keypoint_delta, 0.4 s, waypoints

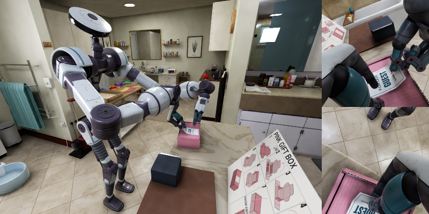R 133 484 831, 68 71 -19, -62 70 36, 0, tips 22 50 153, 25 66 155, 9 55 82. L 217 465 860, -20 98 4, 23 0 97, 11, tips 21 -36 153, 23 -80 155, 8 -54 93. Base. Camera 585, -1 38 93, 100 3 0

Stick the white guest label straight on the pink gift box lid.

R501500500t501504499i501496499m500500500 L500499500501500504499500496t500501500i500500500m500500500 B500500500
